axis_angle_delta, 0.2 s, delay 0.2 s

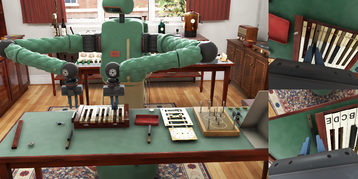R 621 -209 870, 0 1 -100, -14 99 0, 21. L 648 31 883, 0 0 -100, 14 -99 0, 11. Base. Camera 2026 288 1490, -93 -10 -34, -10 99 -1

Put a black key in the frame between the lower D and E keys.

right position: 0.0 0.0 0.0
left position: 0.1 0.1 -0.8; rotation: 0.97 -0.25 0.00 0.5; gripper: 0.0
